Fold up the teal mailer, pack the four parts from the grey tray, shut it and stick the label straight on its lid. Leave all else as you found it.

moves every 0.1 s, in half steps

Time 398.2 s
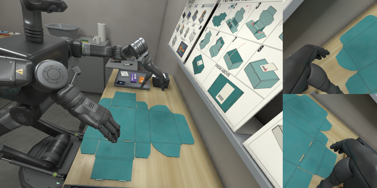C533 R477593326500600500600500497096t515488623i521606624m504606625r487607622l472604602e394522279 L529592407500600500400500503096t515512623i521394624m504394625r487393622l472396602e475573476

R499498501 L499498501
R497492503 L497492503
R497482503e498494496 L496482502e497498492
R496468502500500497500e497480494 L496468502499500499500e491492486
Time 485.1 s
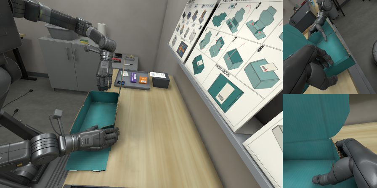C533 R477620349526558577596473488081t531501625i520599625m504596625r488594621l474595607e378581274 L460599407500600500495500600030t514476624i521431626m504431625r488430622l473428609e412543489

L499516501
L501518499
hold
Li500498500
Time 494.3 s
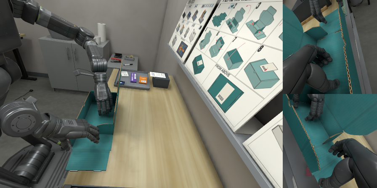C533 R459613326506600503578493562075t515502624i521592626m504592625r488593621l472593608e386554254 L464619382500600499461500592049t515486625i521421625m504421625r488421622l473418609e419554472

R455506434500476500500 Lm500498501
R456506435500476500500
R455504448
R452504475499506501500
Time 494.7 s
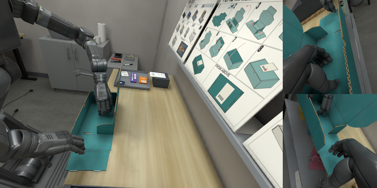C533 R451614315507600504570493571075t515502624i521592626m504592625r488593621l472593608e377543246 L464619382500600499461500592049t515486625i521421625m504421625r488421622l473418609e419554472

R445504501500524503500 L495520509m500497501
R442502512500532503500e468490490
R444500514500534500500
R447502514500534500500 Lt498502500
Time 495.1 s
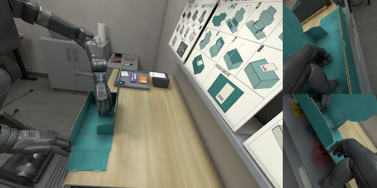C533 R439614316506600503582493557075t515502624i521592626m504592625r488593621l472593608e370541244 L463619382500600499461501592049t515485624i521421625m504421625r488421622l473418609e419555472

R458502522500532500500
R480500533500530500500
R498498547500528500500
R505500551500526500500 Lt498502500
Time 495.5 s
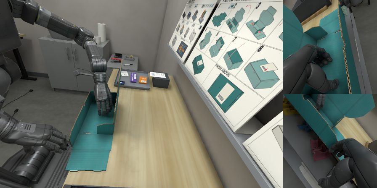C533 R434615323507600502593493537075t515502624i521592626m504592625r488593621l472593608e368548246 L463619382500600499461501592049t515485624i521421625m504421625r488421622l473418609e419555472

R518500546501520501500 Lm501497501
R537500534503512503500
R556498522507504504500
R564498516509500502500 Lt498503500
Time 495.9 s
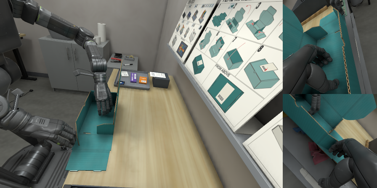C533 R441615329505600505595493529074t515502624i521592626m504591625r488593621l472593608e374558252 L463619382500600499461501592049t515485624i521421625m504421625r488421622l473418609e419555472

R562498527510500504500
R557498553509500508500m500501500 Li500499500
R542494579503502511500 Li500499500
R513490596495506512500e571554576
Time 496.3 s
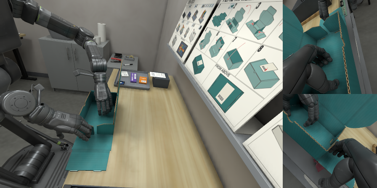C533 R451614340500600509596498528074t515502624i521591626m504592625r488593621l472593608e384564260 L464619382500600499461501592049t515486624i521421625m504421625r488421622l473418609e419555472

R491490587491508510500i500501499e558544570
R488492551e532524543
Ri501501499
Ri501501500
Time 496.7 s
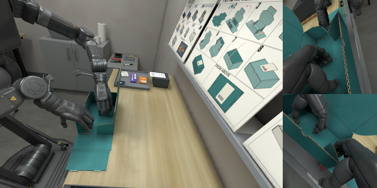C533 R449613348497600505597502525075t515502624i521592625m504592625r488593621l472593608e391570269 L464619382500600499461501592050t515485624i521421625m504420625r488421622l473418609e419554472

hold
R497500503499500499500 Lt497503501
R473500521493504499500
R445500539487506496500i501499500
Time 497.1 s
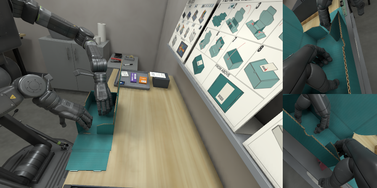C533 R446613350497600502597502524075t515502624i521593625m504592625r488593621l472593608e391571270 L464619382500600499461500592050t515485624i521420625m504421625r488421622l473418609e419554472

R448498536489506498500
Lt497504500
Ri500497501
R503500500
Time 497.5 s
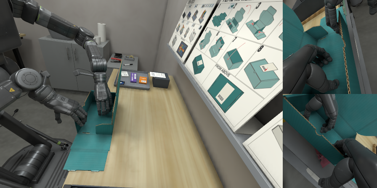C533 R441613353499600498598502521076t515502624i521594625m504592625r488593621l472593608e391575275 L463619382500600499461500592050t515486624i521420625m505421625r488421622l473418609e419554472

R529498483506496503500i500496501 Lm499497501
R556498462513492504500i500496501
R554496444510496495500i500497500
R531498439502500489500i500499500 Lt498503500
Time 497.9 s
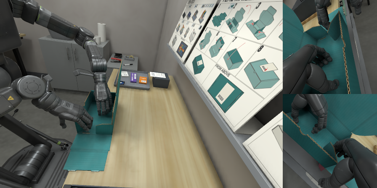C533 R449613346499600504597500524074t515502624i521590626m504592625r488593621l472593608e390571269 L463619382500600499461500592050t514486624i521421625m504421625r488421622l473418609e419554472

R512500440495504485500i500501500
R506500443495506482500t500498500i500504500m500502500r500501500l500502499 Lt499503500m499496501
R498500455499508475500t500492500i500509500m500507500r500507500l500506497
R489500465504508466500t500487499i500510500m500513500r500511500l500510495e441490467
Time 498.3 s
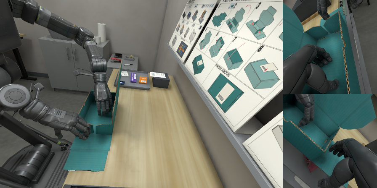C533 R450613335514599502597486520085t515497624i521597626m504596625r488597622l473595607e382567261 L463619382500600499461501592050t514486624i521421625m504421625r488421622l473418609e419554472

R482500472505508462500t500488499i500508499m500512500r500508500e434496472 Lt499502501
R481500477507508460500i500506499r500507500e431500480
R482500478507510460500i500504499l499504498e430504487
R485500478507508463500r500503500 Li500501500
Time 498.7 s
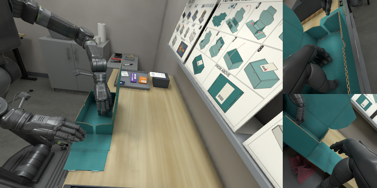C533 R447612331541591505590459513096t515488623i521605625m504606625r488606622l472604603e369567257 L463619382500600500461500592050t514486625i521420625m504420625r488421622l473418609e419554472

R491500486505506474500 Lt500503500m500496501
hold
R504500501
R504500501500500500500
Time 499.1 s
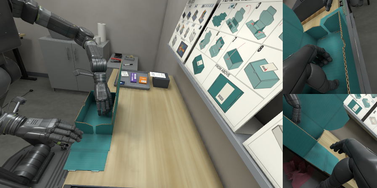C533 R446612329548588505587452511096t515488623i521605624m504606625r488607622l472605602e363567256 L463619382500600500461500592050t514486624i521421625m504420625r488421622l473418609e419554472

hold
hold
hold
Lt500503500
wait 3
Lt501502501
Li500500501
Lm499497502
hold
Li500499500
hold
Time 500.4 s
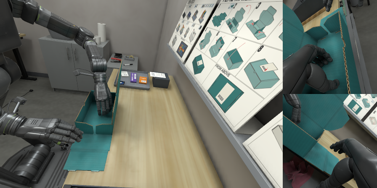C533 R446612329548588505587452511096t515488623i521605624m504606625r488607622l472605602e363567256 L463619382500600499462501592050t515486625i521421626m504420626r488421622l473418609e419554472

Li500499499
Lm500497500
Lt501502500
hold
Lm500498501
hold
hold
Lm500499501
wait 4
Lm499499501
hold
hold
Lt501501500
hold
hold
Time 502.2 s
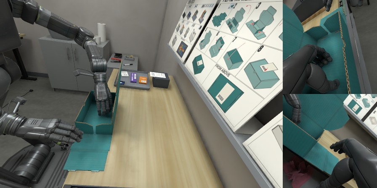C533 R446612329548588505587452511096t515488623i521605624m504606625r488607622l472605602e363567256 L463619382500600499462501592051t515486624i521421625m504420625r488421622l473418609e419554472

hold
hold
Lt501500501
hold
Lm500500501
Lm500500501
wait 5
R490518502502504486500
R477536501502506472500
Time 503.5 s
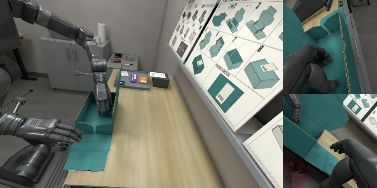C533 R446613329551586505585449510096t515488623i521605624m504606625r488607622l472605602e362568257 L463619382500600499462501592051t515486625i521421625m504420625r488421622l473418609e419554472

R466548501503506464500
R468546503503506462500
R469546504504506463500
R472546504503506464500 Lt501500499
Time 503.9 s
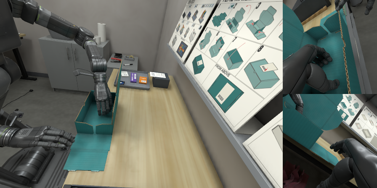C533 R440622329571571505570429506096t515488623i521605624m504606625r488607622l472605602e350576264 L463619382500600499462501592051t515486625i521421625m504420626r488421622l473418609e419554472

R475546504503506464500
R476546505503506464500 Lm500501500
R489548506503504473500 Lt501499500
R502554507502502483500
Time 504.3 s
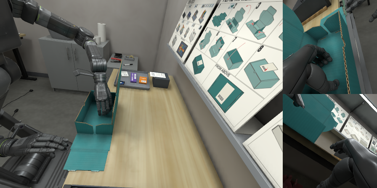C533 R435631330585553503553415502096t515488623i521605624m504606625r488607622l472605602e347583272 L463619382500600499462501592051t515486624i521420625m504420625r488421622l473418609e419555472

R512558505500500489500 L498520509
R516556504500500492500 Lt500499501
R536536503
R551512503
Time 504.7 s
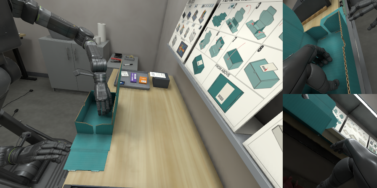C533 R439641330588547503546411501096t515488623i521605624m504606625r488607622l472605602e352589280 L463619382500600499462501592051t515486624i521420625m504420625r488421622l473418609e419554472

R543478501 Lt500499501
R518456501499500501500 Lm499502501
R503444506
R500442511
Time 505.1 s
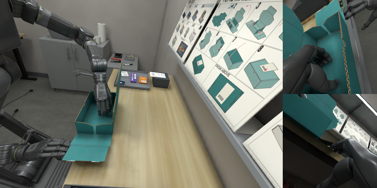C533 R444634331588547503547412502096t515488623i521605624m504604626r488607622l472605602e353588278 L463619382500600499462500592050t515486625i521420625m504420625r488421622l473418609e419554472

R502446521m500504499 L498522509m500502500
R503454532 L498522509
R502462542i500503499 Lm500502500
R502468545499500501500i501505498m500500499
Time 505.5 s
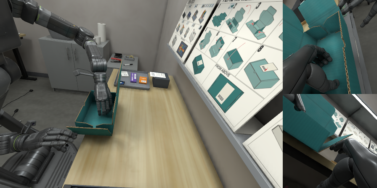C533 R444625336588547503547412502096t515488623i520602625m504607625r488607622l472605602e351587277 L463619382500600500462500592051t515486625i521420625m504420625r488421622l473418609e419554472

R508468532499498513500i501506498m500499500 L498520509
R518462513498494526500e503484473
R523456499497490533500i502506498
R524456498497490533500i502504498 Lt501499500
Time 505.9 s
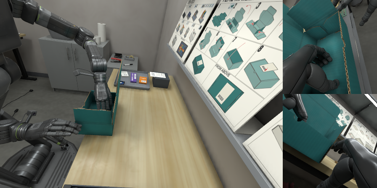C533 R446618340581559505559419504096t515488623i520607624m504606625r488607622l472605602e352585274 L463619382500600500462500592050t515486625i521420625m504420625r488421622l473418609e419554472

R524456498497490533500 Lm501502500
R524454498497490533500
R518454498496488531500 Lt501498500
R513456498494486530500
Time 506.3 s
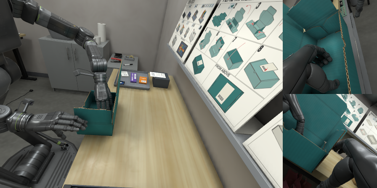C533 R449610339565575509575434510096t515488623i521605625m504606625r488607622l472605602e357579267 L464619382500600500461500592051t515486625i521420625m504421625r488421622l473418609e419554472

R510458498493484529500 Lt500498500
R511458500493482529500
R513458501494482530500
R510460501494482527500i501506498
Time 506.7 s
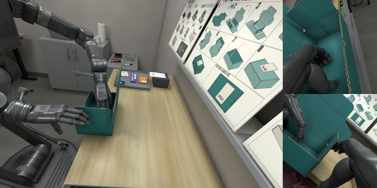C533 R451602339548587511584450522096t515488623i521604625m504606625r488607622l472605602e368570259 L464619382500600500461500592051t516486624i521420625m504421625r488421622l473418609e419554472

R509472502494476521500
R507486504494470516500 Lm499502501
R507492504493466513500i500503499
R509494505495466512500
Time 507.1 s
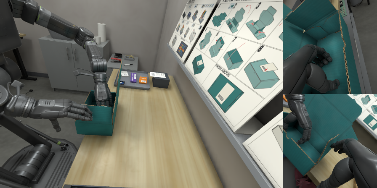C533 R451599339535593515584462539096t515488623i521609623m504606625r488607622l472605602e376559253 L463619382500600500462500592051t515487624i521420625m504421625r488421622l473418609e419554472

R509494508495466512500i501500500 Lt500497500
R509494508495464512500
R512496508493462510500i502499500 Lt500496500m500501501
R513502507491462510500i503499500
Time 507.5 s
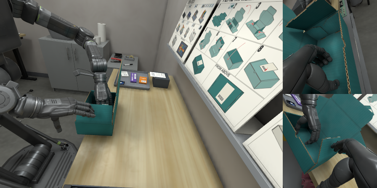C533 R453598340524595518574470560096t515487623i520608623m504606625r488607622l472605602e382550251 L463619382500600499462501592051t515487624i521420625m504421625r488421622l473418609e419554472

R514504508491462510500i503498501 Lm500500501
R514504508491460510500
R517504508491460510500i502498501 Lt500496500
R516504509489460509500t500508502i501491502m500497500r500497500l500498501
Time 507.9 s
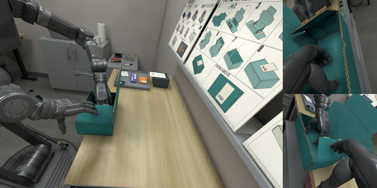C533 R455598340514598517558478579096t515487623i521607624m504606625r488607622l472605602e391543252 L463619382500600499462501592051t515487624i521420625m504421625r488421622l473418609e419555472

R516508509488460508500t500509502i500490502m500495500r500495500l500496502 Lt500495500
R516512509489462506500m500495500r500495500
R519514509490462505500m500494500r500495500
R519514509492462503500m500499500r500495500l500498501e542504531
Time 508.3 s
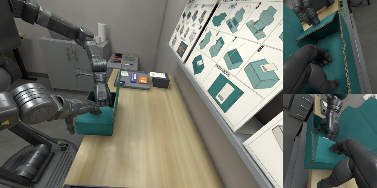C533 R458600342506599513536486592089t515496625i521600625m504600625r488601622l472601604e399542256 L463619382500600499462501592050t515486624i521420625m504421625r488421622l473418609e419555472

R519514512492462503500t500508501i500494501m500498500l500497502
R519514512492464503500t500516501i500490501m500497500r500495500l501494503
R516516515493468502500t501528500i500485501m500494501r500496500
R513516515492470500500t502537495i500480500m500490500r500495500l500495502 Lm500500501
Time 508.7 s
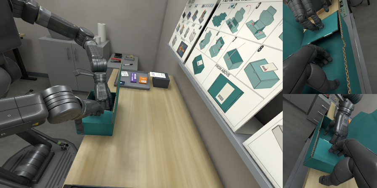C533 R462603344501600509513491599066t515512626i521590626m504595625r488595622l473596607e407544263 L463619382500600499462501592050t515486624i521420625m504421625r488421622l473418609e419554472

R513518515493474499500t502532493i500480499m500488500r500494500l500495502 Lm499500500
R512516514494476500500t502525491i500477496m500481498r500489500l500490502 Lt499495500m499500500
R509514511t498481501i500498499m500490500r500487500l500488501 Lm499500500
R505508510497494500500t497472503 Lm500501500
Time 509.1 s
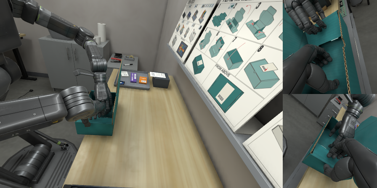C533 R463605346500600506497494600025t518534621i521572625m504577624r488583622l473584609e412546269 L463619382500600500462500592050t515486624i521420625m503420625r488421622l473418609e419554472

R503508508t496471502i501507500
R502506507t499491501i501505500
R500506508t500502500i500501500m500501501
R499506507
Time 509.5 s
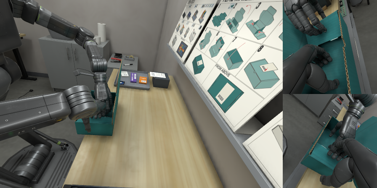C533 R464606348500600506496494600052t514511624i521580625m504578625r488579622l472581609e413546270 L463619382499600500461500592050t515485624i521420625m504420625r488421622l473418609e419554472

R499506507t501504500
R500506506t500503500i500498500m500498500r500497500l500496500 Li500501501
R500514506t500505500i500495500m500495500r500495500l500495500 Lm501501501
R500524503t500505500
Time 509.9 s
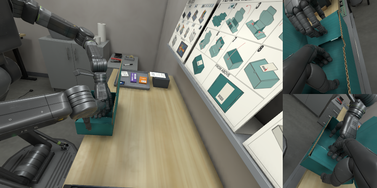C533 R464607349500600506496494600046t515516624i521577625m504576625r488576622l472578609e413547271 L463619382500600499461500592050t515486624i521421626m504420625r488421622l473418609e419554472

R500530503t500503500i500499500m500501500r500496500l500497500
R501532501t500505499i500499500m500501500
R501530499 Lm500501500
R500526497t500506499i500497500m500497500r500498500l500497500
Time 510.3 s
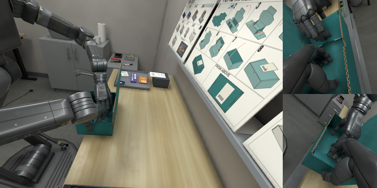C533 R464613349500600506496494600040t515521624i521575625m504576625r488573622l473575609e413550272 L463619382500600499461501592050t515486625i521421626m504420625r488421622l473418609e419554472

R500524497i500496500m500497500r500499500 Lt499496499i499500499
R501524499m500497500r500499500l500497500
R501518499t501506500i500496500m500498500r500498500
Rt501507499i500496499m500497500r500499500l500498500 Lm500502501
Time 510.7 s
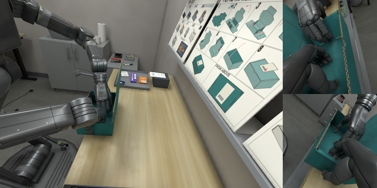C533 R464617349500600505496495600034t515523624i521572625m504573625r488571622l473572609e413552273 L463619382500600499461501592050t515486624i521421625m504420625r488421622l473418609e419554472

Rt501508499i500495499m500497500r500499500l500498500
Rt501510498i500495499m500496499r500499500l500497500 L496518507
Rt501511498i500495499
Rt501512498i500495499r500498500 Lt498495501
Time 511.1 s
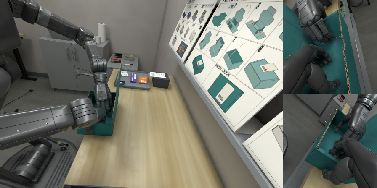C533 R464617348500600505496495600030t515525623i521569625m504570625r488570622l473569609e413552273 L463619382500600499461501592050t515486624i520421625m504421625r488421622l473418609e419554472

Rt501508499i500496500m500498500
Rt500505499i500498500m500499500 Lm499501501
Rt500502500i499500500m500500501
Rt500506499i500498499r500499500
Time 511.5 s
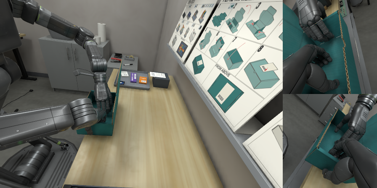C533 R464617348500600505496495600028t515526624i521569625m504569625r488568621l473569609e413552273 L463619382500600499461500592050t515486625i520421625m504421626r488421622l473418609e419554472

R501500501t501517496i500492498m500497499r500498499
R501498499t502519495m500496498 Lm500501500
R500498497t502520494i500490498m500494498r500498500l500498500 Lt499495499
R500496500t502519494i499490498m500494499r500499500l500497500e501492496
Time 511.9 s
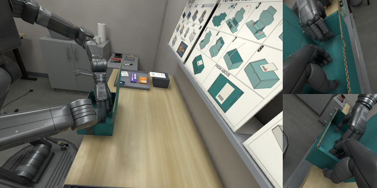C533 R464617348500600505496495600023t515529623i521567625m504568624r488567621l473568609e412551272 L463619382500600500461500592050t515486625i520421625m504421625r488421622l473418609e419554472

R501494499t502520494i499489497r500498500
R500494497t502521494i499488497m500494499r500497499l500498500 Lm500501501
R500494497t502522492i500487496m500493498l500498500 Lt499495500
R501492496t502523492i500485496m500491498r500497499l500498500
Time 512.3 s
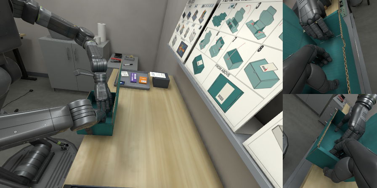C533 R464617347500600505496495600021t515531623i521566625m504567625r488566621l473565609e412550272 L463619382500600499461501592050t515486624i520421625m504420625r488421622l473418609e419554472

Rt503524491i500484495m501490497l500498500 Lm500501501
Rt503525491i499484495r500497499
Rt503526490i499483495m501490497r500497499l500498500
R500492500t503526489i499484495m500491497r500497500l500498500
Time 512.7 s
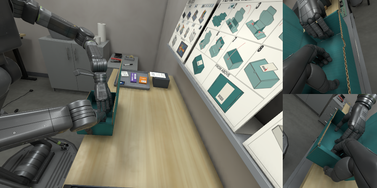C533 R464617346500600505497495600013t515534623i521562624m504563625r488564620l473563609e412550271 L463619382500600499461501592050t515486624i520421625m504421625r488421622l473418609e419554472

Rt503527489i499484495m500491497r500499500l500497500
Rt503528488i499485495m500492497r500499500
R499496507497500500500t503526487i500487495m500494498r500498500l500497500 Li501500501
R499500507494500500500t504528486i500486494m500493498l500497500
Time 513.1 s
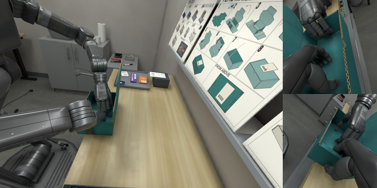C533 R464617345500600504497496600004t515539622i520557624m504558623r488562620l473560609e412550271 L464619382500600499461501592050t515486624i521421625m504421625r488421622l473418609e419554472

R500504508493498499500t504529486i500485494 L496518507
R500504508493500499500t504530485i499484494m500492497r500498500
Ri499485494 Lm500499501
Rr500498500 Li500499500
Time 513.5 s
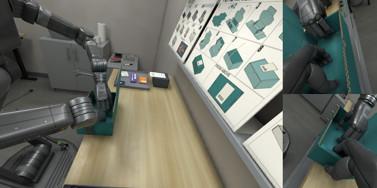C533 R464617346501600500497500600004t515538623i521556624m504557624r488559620l473558609e413549272 L463619382500600499461501592050t515486624i521421626m504421626r488421622l473418609e419554472

Rt504531484m501493497r500498500
hold
hold
Rr500498500 L496490507t499499500i501495500m500494501r500496500l500497500
L496448507t499500500i501494499m500494500
